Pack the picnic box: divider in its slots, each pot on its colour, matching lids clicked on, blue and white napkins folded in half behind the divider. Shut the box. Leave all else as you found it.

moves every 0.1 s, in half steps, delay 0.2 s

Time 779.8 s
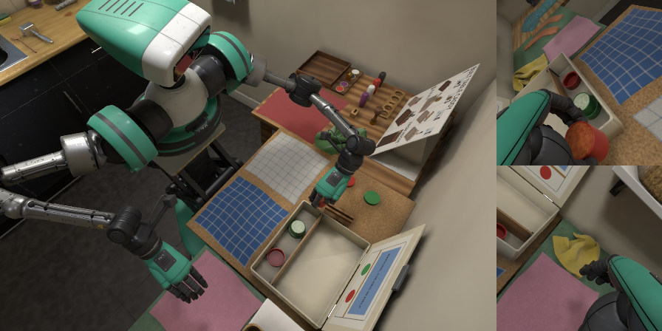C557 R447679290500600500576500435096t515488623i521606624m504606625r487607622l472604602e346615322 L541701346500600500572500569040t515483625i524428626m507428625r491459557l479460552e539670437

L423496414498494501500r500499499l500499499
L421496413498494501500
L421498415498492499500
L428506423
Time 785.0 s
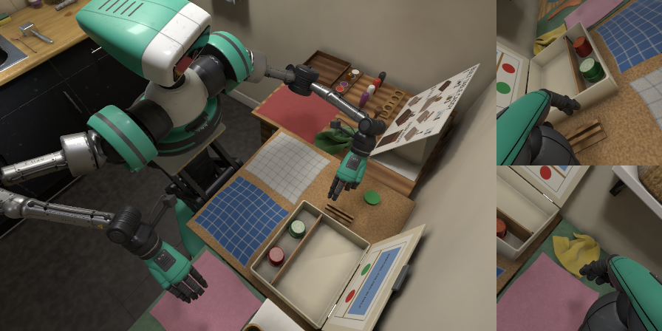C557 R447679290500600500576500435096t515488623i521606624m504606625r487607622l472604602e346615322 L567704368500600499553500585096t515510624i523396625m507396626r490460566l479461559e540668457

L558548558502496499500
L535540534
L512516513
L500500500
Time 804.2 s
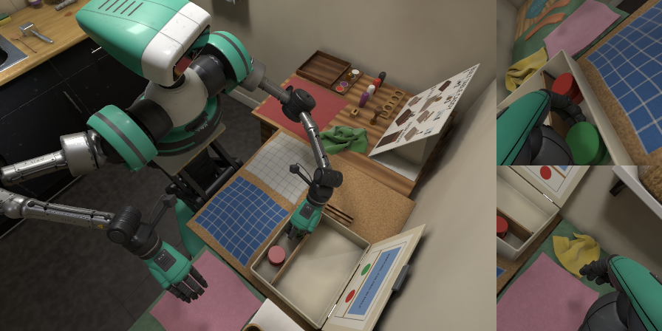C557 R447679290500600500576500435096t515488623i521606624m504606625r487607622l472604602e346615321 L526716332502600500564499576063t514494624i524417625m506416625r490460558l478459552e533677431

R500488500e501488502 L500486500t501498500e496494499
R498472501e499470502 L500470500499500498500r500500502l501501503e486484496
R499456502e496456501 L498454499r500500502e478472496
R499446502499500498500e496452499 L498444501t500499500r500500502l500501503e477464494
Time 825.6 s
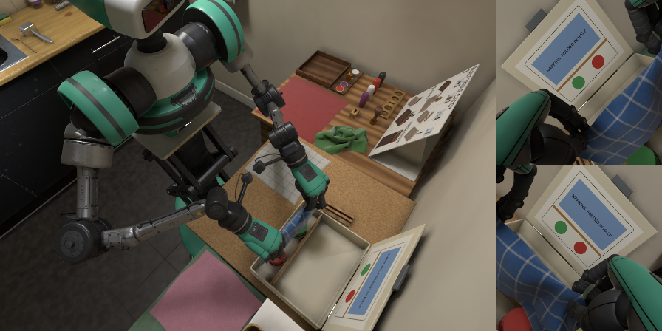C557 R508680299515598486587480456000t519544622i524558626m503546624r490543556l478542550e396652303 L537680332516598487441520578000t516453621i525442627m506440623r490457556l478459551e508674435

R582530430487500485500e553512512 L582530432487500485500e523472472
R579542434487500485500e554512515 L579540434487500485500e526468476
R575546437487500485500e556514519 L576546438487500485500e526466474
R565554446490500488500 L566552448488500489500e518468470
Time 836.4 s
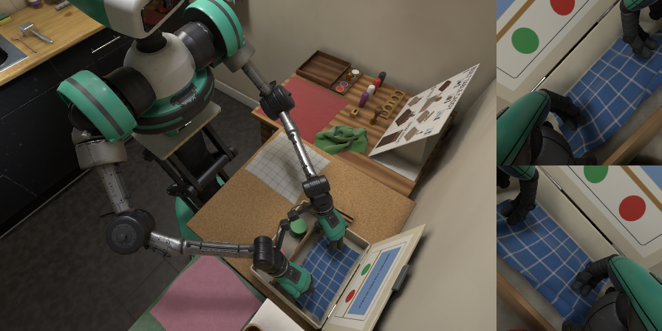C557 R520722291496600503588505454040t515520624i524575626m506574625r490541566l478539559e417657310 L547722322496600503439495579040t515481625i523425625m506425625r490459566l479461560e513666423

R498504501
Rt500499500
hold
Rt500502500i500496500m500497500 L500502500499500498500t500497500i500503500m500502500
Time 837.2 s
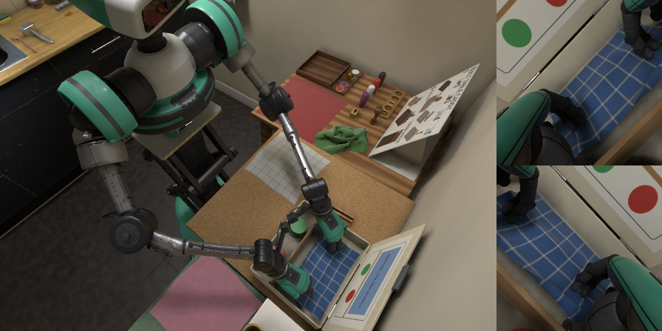C557 R520724291498600501589502454032t515523624i524570626m506571625r490541566l478539559e416659311 L547724322499600501439499579034t515477625i523429625m506428625r490459566l479461560e512667424

Rt500504500i500494500m500495500 L500500500496500495500t500495500i500505500m500504500
R502500499t500505500i500494500m500495500 Lt500494500i500505500m500504501
Rt500505500i500494500m500495500 Lt500495500i500505500m500504501
Rt500505500i500493500m500495500 Lt500495500i500505500m500505500
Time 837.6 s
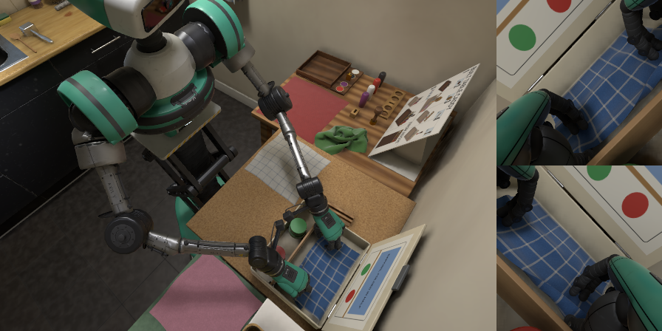C557 R521724290504600497588495454021t515528625i524563626m506565625r490541566l478539559e414660311 L548724322504600497439505579023t515472625i523434625m506433625r490459566l479461560e512668426

Rt500505500i499493500m500495500 Lt500494500i500505500m500506500
Rt500505500i499493500m500495500 Lt500494500i500505500m500506500
Rt500505500i500493499m500494500 Lt500494500i500505500m500506500
Rt500505500i500493499m500494500 Lt500493500i500506500m500506500
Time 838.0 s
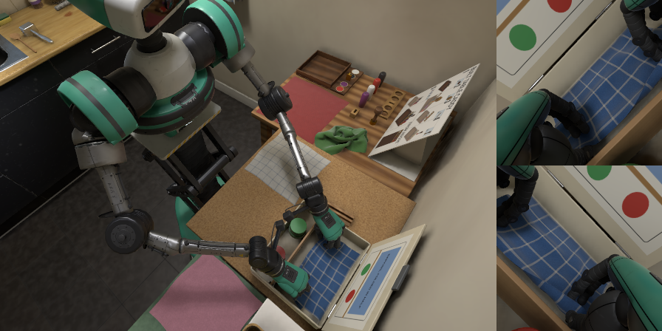C557 R521724290504600497588495454008t515534625i524556626m506559626r490541566l478539559e414660311 L548724322504600497439505579012t515467625i523440626m506439626r490459566l479461560e512668426

Rt500505500i500494499m500494500 Lt500493499i500506499m500506499
Rt500506500m500494500 Lt500492499i500506499m500506499
Rt500507500m500494500 Lt500493499i500506499m500506499
Rt500507499m500498499 Lm500505500
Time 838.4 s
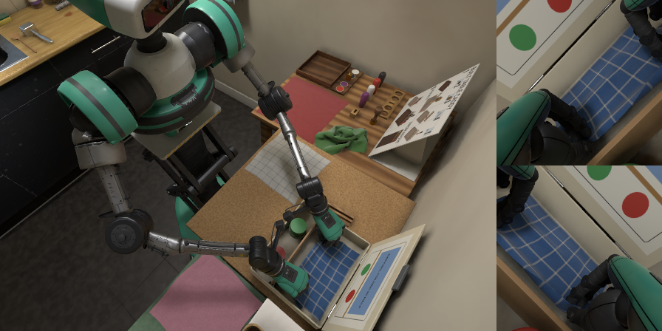C557 R521724290504600497588495454000t515537625i524550626m506553626r490541566l478539559e414660311 L548724322504600497439505579000t515460625i524447625m506446626r490459566l479461560e512668426

Rt501514496i498494498m499494497r500500499l501501499 Lt500497499i500505499m500506499
Rt502522491i497491496m499490494r500500497l501501497 Lt500493497i499503499m500503498
Rt503527489i496489495m498488493 Lt501484495i497506498m499507496r500500498l500500498
Rr500500497 Lt502476491i496509496m499509494r500500497l501500497
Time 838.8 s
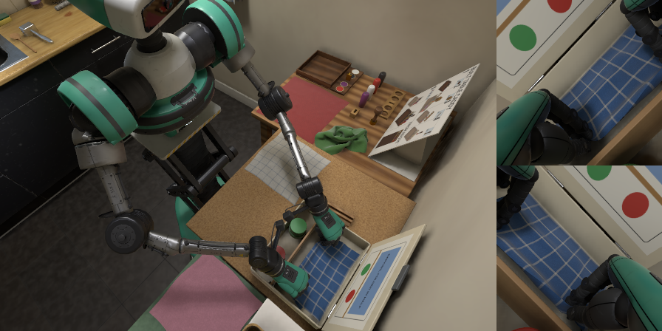C557 R521724290504600497588495454000t515538626i524548625m507551626r490541565l479539559e414660311 L548724322504600497439505579000t515461626i525450626m507449626r490459566l479461560e512668426

Rr500500497l500500498 Lt502475490i497510495m499511494
Rt503524490m502491495l500500498 Lr500500497l501499497
Rr500500497l500500498 Lr500500497
Rr500500497l500501498 Li496510496l500500498
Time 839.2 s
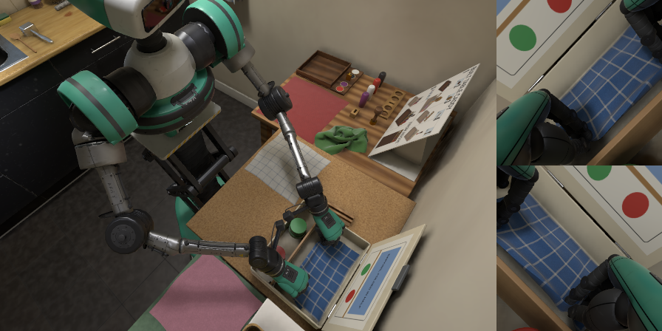C557 R521724290504600497588495454000t514540625i525548625m502548625r490541561l479540556e414660311 L548724322504600497439505579000t515459625i524449625m509449626r490460563l479461557e512668426

Rl500501498 Lm496511494r500500497l500500498
Rr500501497l500501498 Ll500500498
R501492498l500501498 L502490499r500500497l500499498
R503474495498500499500 L505472496498500499500i497511496l500499498
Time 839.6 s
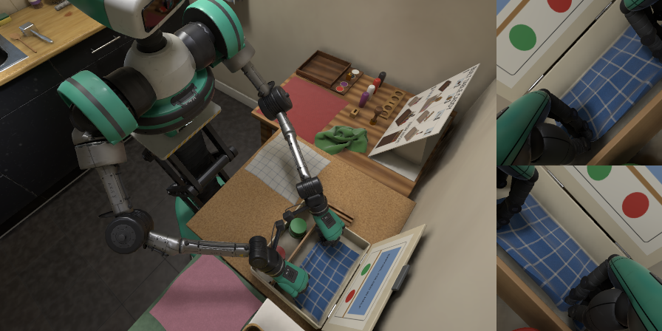C557 R521724290504600497588495454000t514540625i525548625m503548625r490541558l479541553e414660311 L548724322504600497439505579000t515458625i524449626m507448626r490460560l479460554e512668426

R507456494497500497500r499501499l500501499 L508456493497500497500r499499498l500499498
R508450493496500495500 L508452493496500495500
R507460494r499501499 L507462496l500499499
Rr500501499 L503480497r500499499
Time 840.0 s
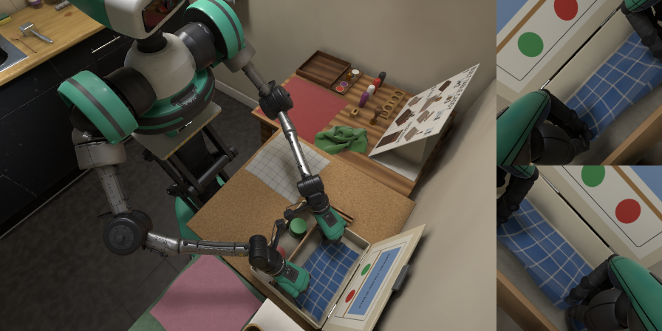C557 R522718289505600495588493454000t514540625i525548625m503548625r490542556l478542551e413658310 L549718321505600495439507579000t514458625i524450625m505449625r490459557l478459552e513667426

L502494499
Lr500499499
Lr500498499
hold
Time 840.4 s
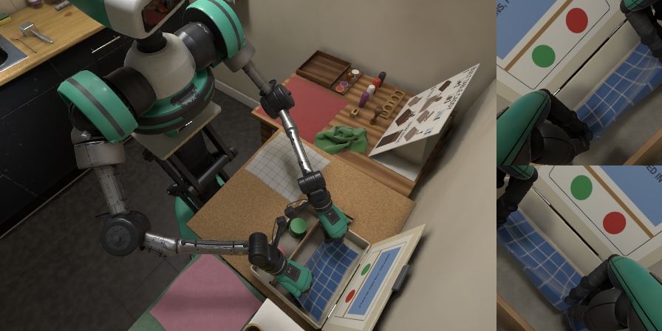C557 R522714289506600495588492454000t514540625i525548625m503548625r490543556l478542551e413657309 L549714321506600495439508579000t514458625i524450625m505449625r490458556l478458551e514667426

L498508501501500502500
L497524503504500505500
L495536506507500508500
L493538506509500508500
L495530504506500507500
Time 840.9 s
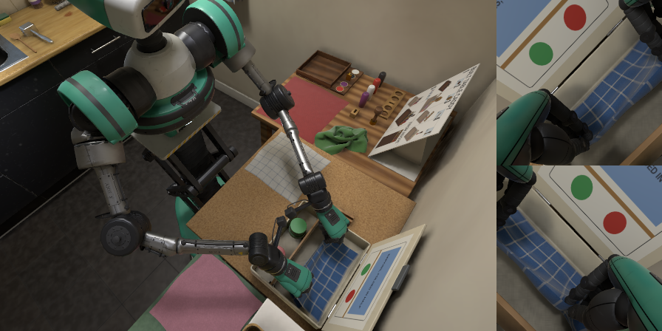C557 R522714289506600495588492454000t514540625i525548625m503548625r490543556l478542551e413657309 L549718321504600496439505579000t514458625i524450625m505449625r490457556l478458551e513667425

hold
hold
hold
hold
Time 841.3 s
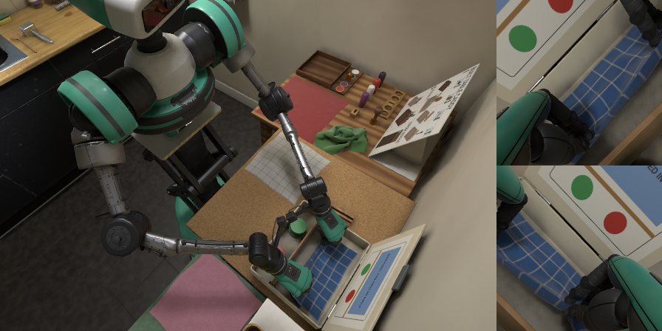C557 R523715289506600495588492454000t514541625i525549625m503548625r490543556l478542551e413658309 L548722321500600500439500579000t514458625i524450626m505449625r490457556l478458551e512667424

L501502502t503482493i498507497m501507496r500501501
L499504502t502498498i500494500m502495499r500502503l500500502
L499504504t501517500i500480501m501486500r500501505l501503505
L499504502t501520500i499478500m500482500r500502506l501502504
L499502502t500524500m500482500r500501504l500501503
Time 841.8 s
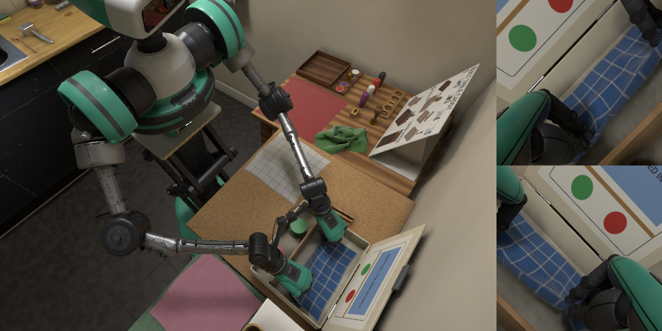C557 R523715289506600495588492454000t514541625i525549625m503548625r490543556l478542551e413658309 L548723322500600500439500579000t515457624i525447626m506446625r490458558l478458552e512667424

L496504501t500513500i499490499m500488500r500500502l500500502
L496506501i500496500r500500502
L496508501i500498500m500498500r500500502l500500502
Lr500500502
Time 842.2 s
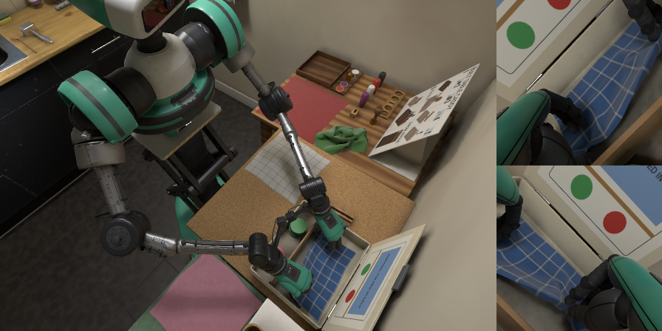C557 R522714289506600495588492454000t514541625i525548625m503548625r490543556l478542551e413657309 L548724322500600500439500579039t515480624i523426625m506426625r490459563l478460557e512668424

Lr500500502l500500502
Lt500502500
hold
Lt500498500i500503500m500502500r500501501
L498504501t500495500i500506500m500504500
L500504500m500504500
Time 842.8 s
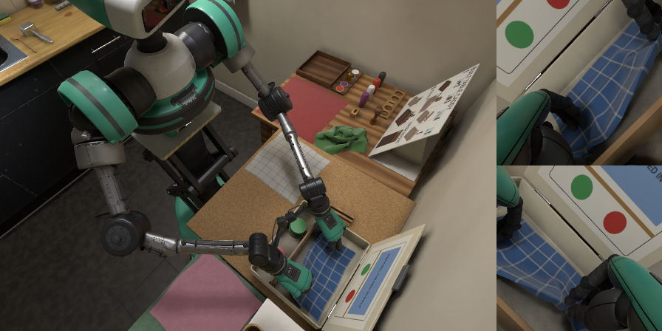C557 R522715289506600495588492454000t514541625i525548625m503548625r490543556l478542551e413657309 L548724322500600500439500579039t515479624i523426626m506426625r490459566l478460559e512668424

Lt500495500i500506500m500504500
Lt500496500i500506500m500504500
Lt500496500i500506500m500504500
Lt500496500i500506500m500504500
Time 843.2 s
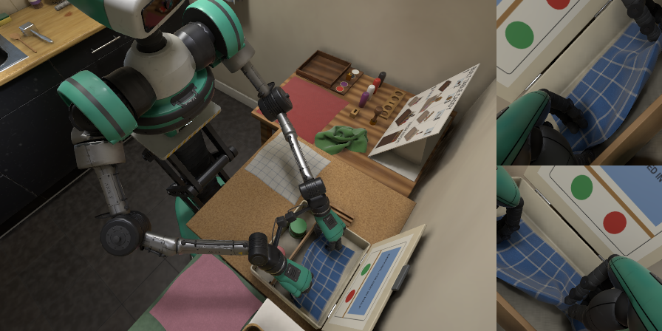C557 R522714289506600495588492454000t514541625i525548625m503548625r490543556l478542551e413657309 L548724322500600499439501579027t515474624i524432626m506431625r490460566l478460559e512668424

Lt500496500i500506500m500504500
Lt500496500i500506500m500504500
Lt500496500i500506500m500504500
Lt500495500i500506500m500504500
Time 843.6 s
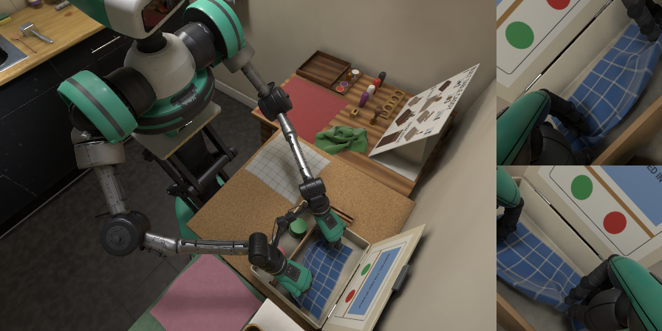C557 R522714289506600495588492454000t514541625i525548625m503548625r490543556l478542551e413657309 L548724322500600499439501579016t515469624i524439626m506436625r490460566l478460559e512668424

L501504502t500495500i500506500m500504500
Lt500495500i500507500m500504501
Lt500495500i500507499m500504500
Lt500494500i500508498m500505500
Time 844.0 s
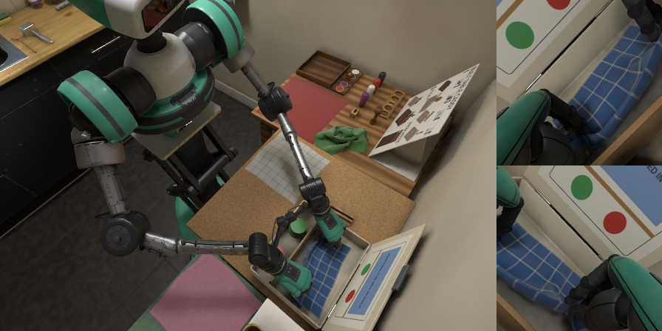C557 R522714289506600495588492454000t514541625i525548625m503548625r490543556l478542551e413657309 L548724322500600499439501579006t515464625i524446626m506441625r490460566l478460559e512668424

L500504500t500494499m500506499
Lt500492499m500505500
Lt500497499m500505500
Li499502499m500505500
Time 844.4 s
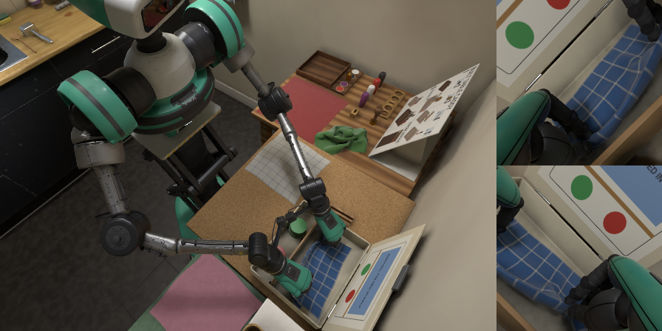C557 R522714289506600495588492454000t514541625i525548625m503548625r490543556l478542551e413657309 L548724322500600499439500579000t515462625i525450626m506447625r490460566l478460559e512667424

Li498501500m500505500
Lt500493498i498502499m500502499
Lt501485495i497506498m500504497r500499498l501500499
L501502502t502478492i497510496m499507495r500500497l501500497
L502484499499500496500t503476491i497511496m499509495
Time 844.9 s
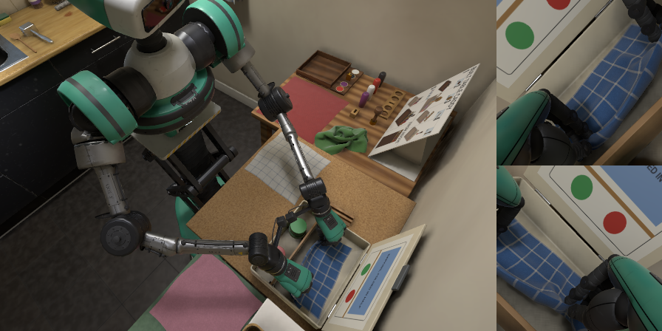C557 R522714289506600495588492454000t514541625i525548625m503548625r490543556l478542551e413657309 L548724322500600499439500579000t515462625i524450626m506450626r490460566l478460559e512667424

L505464494494500493500r500500497e512496511
L506452492491500492500r500500497l500500498
L505452494493500492500i496511495l501499498
L501470498496500495500t502477491r500500497l501499498
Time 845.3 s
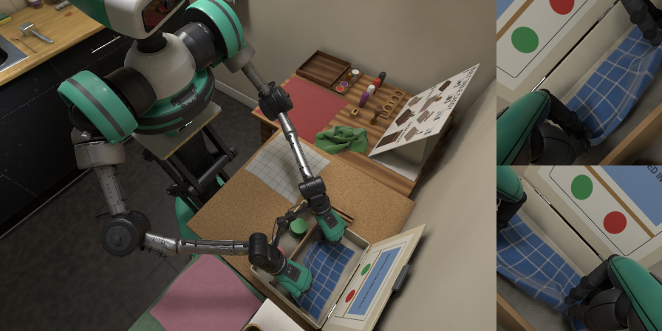C557 R523715289506600495588492454000t514541625i525548625m503548625r490543556l478542551e413657309 L549718321504600496439505579000t515460625i525450626m506449625r490460562l479460556e514667426

L502488499r500500497l500499498
Ll500500498
Lr500499497l500500498
Ll500499498
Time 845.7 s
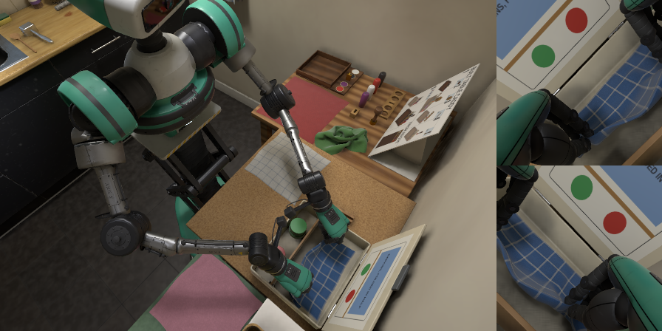C557 R522714289506600495588492454000t514541625i525548625m503548625r490543556l478542551e413657309 L549714320506600495439508579000t516459625i526449626m506449625r491460559l479459554e514667426

hold
R500494500 L498496501r499499499
R500478500504500505500 L500478500504500505500
R499458498507500510500 L502460501509500510500r499499499
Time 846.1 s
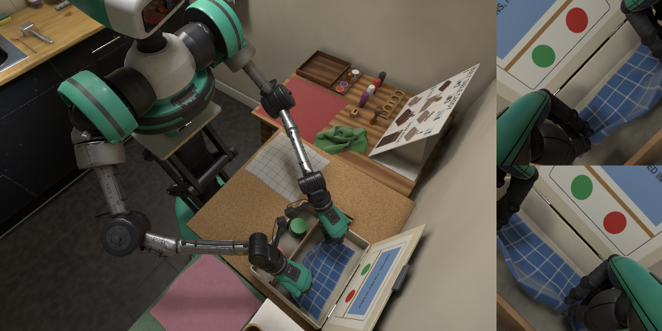C557 R522714289506600495588492454000t514541625i525548625m503548625r490543556l478542551e413657309 L549714320506600495439508579000t516459625i526449626m506449625r490459557l478458551e514667426

R498448501510500514500 L501446502512500513500r500498499
R495448504513500515500 L497446505513500515500
R492448507513500515500 L493448506513500515500
R490450507513500515500e513472486 L488450510512500513500
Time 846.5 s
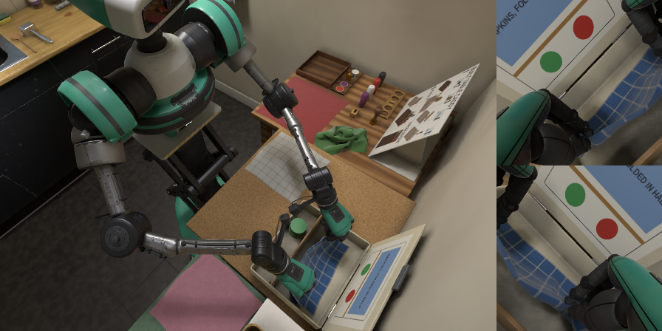C557 R522705289498600501589503454000t514541625i525549625m503548625r490543556l478542551e416653307 L549705321498600502439497579000t516459625i526449626m506449625r490457556l478458551e517663423

R486450510513500515500e511472487 L486450510512500513500
R486454510510500514500 L486454510510500514500
R492470507507500508500 L492470507507500508500
R497490503 L497488503503500503500
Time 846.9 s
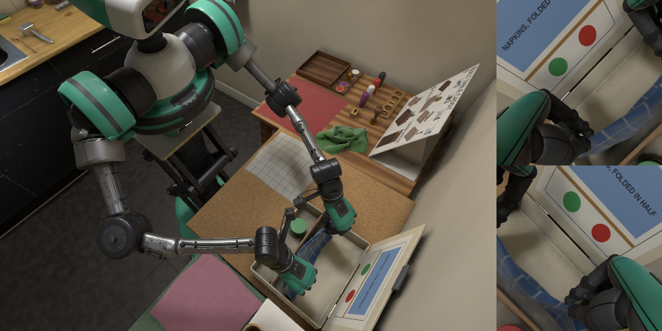C557 R519695291488599510588515454000t514541625i525549625m503548625r490543556l478542551e418648304 L546695324488599510440485578000t516458625i526449626m506449625r490457556l478458551e519659420

hold
L500500500
hold
hold
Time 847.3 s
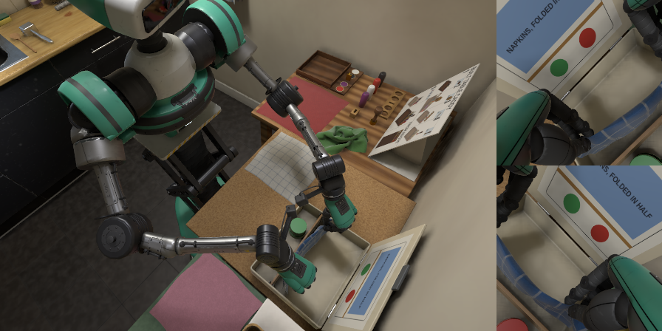C557 R518694292486598511587517455000t514541625i525549625m503548625r490543556l478542551e418647304 L546694324487599511440483578000t516458625i526449626m506449625r490457556l478458551e519658420

hold
hold
hold
hold
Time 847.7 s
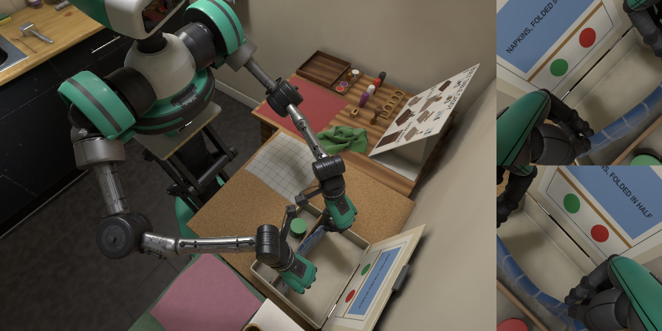C557 R518694292486598511587517455000t514541625i525549625m503548625r490543556l478542551e418647304 L545694324487599511440483578000t516458625i526449626m506449625r490457556l478458551e519658420

hold
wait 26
R499498502 L499500502501500502500
R492496507503500503500 L492496507503500503500
R485492513506500507500 L487494512506500507500
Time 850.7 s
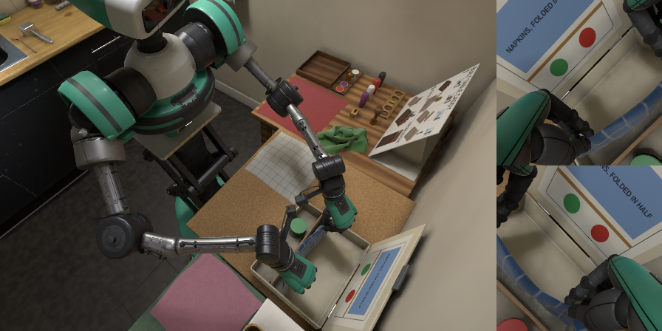C557 R518694292486598511587517455000t514541625i525549625m503548625r490543556l478542551e418647304 L545694324487598511440483578000t516458625i526449626m506449625r490457556l478458551e519658420

R484492515507500508500 L484492515507500508500
R485494513507502508500 L484494515507500508500m499510495
R490502507506502507500 L488502510506500505500
R495510504 L495510504503500503500
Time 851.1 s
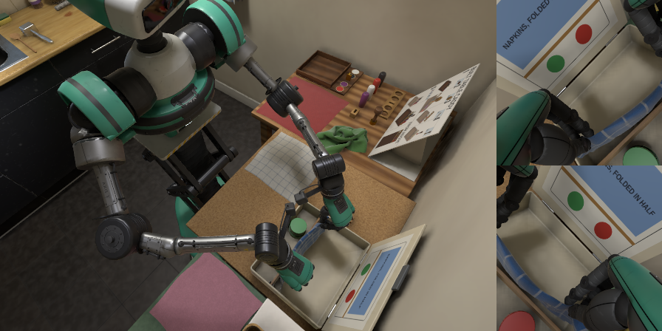C557 R515693294482597514587523455000t514541625i525549625m503548625r490543556l478542551e418647304 L543693327482597515441477577000t516458625i526449626m506449625r490457556l478458551e519658420

R500516500 L499516498t502479491
R503518497 L503518497
R507520494 L507520494m501509495
R510522493 L510522493
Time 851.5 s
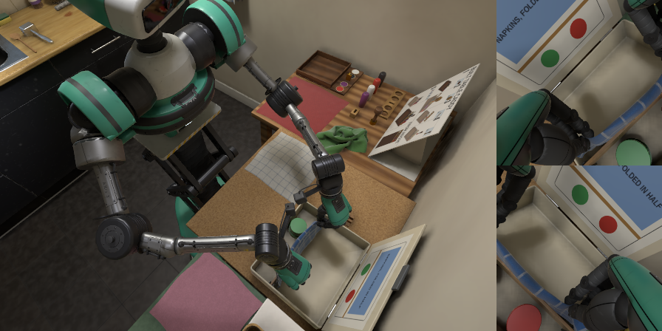C557 R514695295480597517586526455000t514541625i525549625m503548625r490543556l478542551e418648305 L542695327480597517441475577000t515458625i526450626m504450625r490457556l478458551e519659420

R510524493 L512524492
R510526493 L512526492
R512528490498500499500 L513528488499500496500
R517528487496498495500 L515528485496500495500
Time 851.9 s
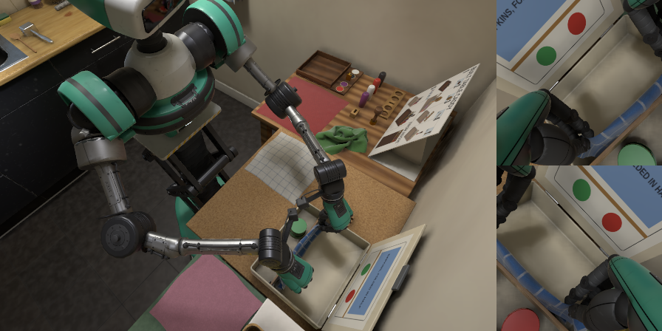C557 R516700294480596517586526455000t514541625i525549625m503548625r490543556l478542551e420649306 L544700326480596517441474577000t515458625i526450625m505449625r490457556l478458551e518658418

R520530482493500492500 L518528484493500492500
R523530479491500490500 L524530481491500490500
R525532480488500489500 L525532478488500489500
R527532478487500485500 L527532478488500487500
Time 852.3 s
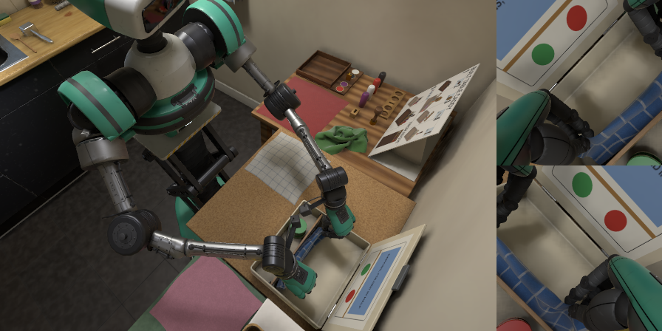C557 R520706290483598514587521455000t514541625i525549625m503548625r490543556l478542551e423651308 L547706323484598514440479578000t515458625i526450625m505450625r490457556l478458551e516658416

R527534478487500483500 L527534478487500483500
R527534478487500483500 L527534478487500483500
R524534481487500483500 L524534481485500484500
R522534483487500483500 L522532481485500484500
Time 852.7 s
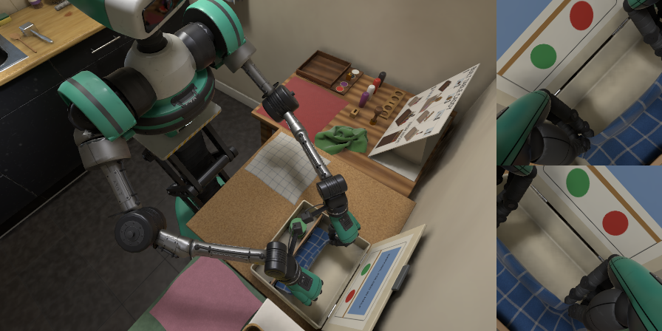C557 R526713285493600505588509454000t514541625i525549625m503548625r490543556l478542551e425653311 L554713317493600506439491579000t515458625i526450625m505450625r490457556l478458551e514659414

R520534482485500484500 L522534483485500484500
R520530484487500483500 L520530484487500483500
R512520492491500490500 L512520490491500490500
R505506496
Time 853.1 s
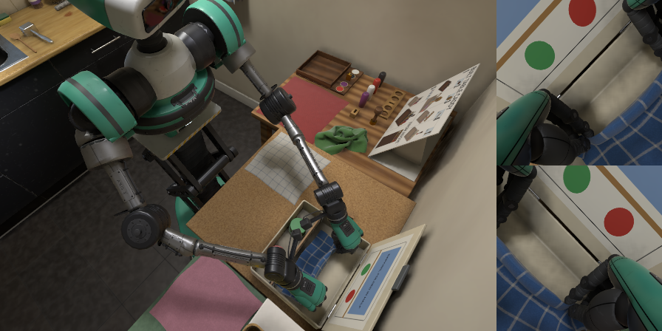C557 R531720281504600496588494454000t514541625i525548625m503548625r490543556l478542551e427657314 L559720313504600496439506579000t515458625i526450625m505450625r490457556l478458551e512660413

hold
R500498500499500498500
hold
L500500500
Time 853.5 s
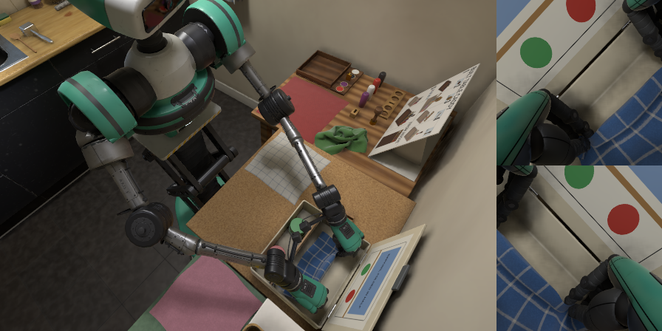C557 R533722280507600493588491454000t514541625i525548625m503548625r490543556l478542551e427657314 L560722312507600493439510579000t515458625i526450625m505450625r490457556l478458551e512660413

hold
R498494501 L500494500
R497470503502500501500 L497470503502500501500
R495444504504500505500e488478479 L493444506503500503500e519492515
R492426507504500505500e486472473 L492428507504500505500e524490518
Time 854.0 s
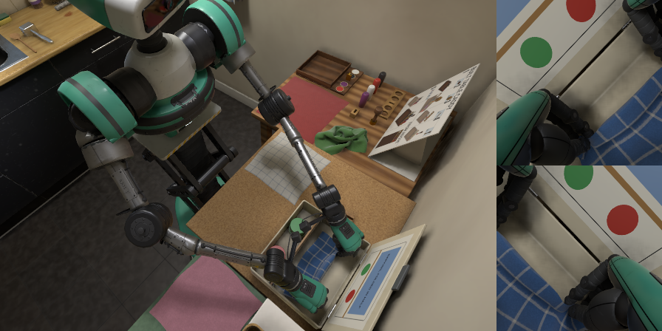C557 R532721280508599493588490454000t514541625i525548625m503548625r490543556l478542551e426657314 L560721312507600494439510579000t515458625i526450625m505450625r490457556l478458551e512660414

R488424510504500505500 L488424510504500505500e521490517
R482422516 L481420514503500503500e521496521
R478416519503500503500 L476414517
R471414523 L474414524
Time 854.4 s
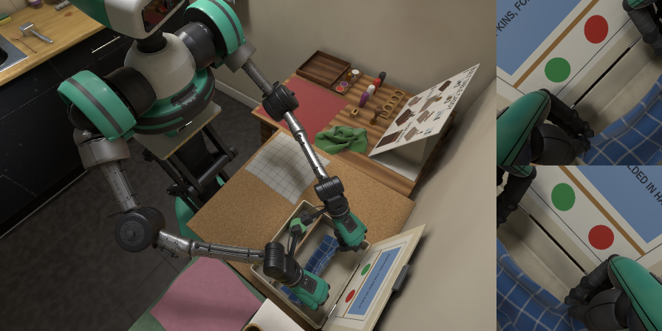C557 R530706282505600496588494454000t514541625i525548625m503548625r490543556l478542551e422652308 L558707314504600496439506579000t515458625i526450625m505450625r490457556l478458551e517659418

R469414528 L469414528
R458422535 L458424535
R450434542 L450434542502500501500
R441448548 L441448548
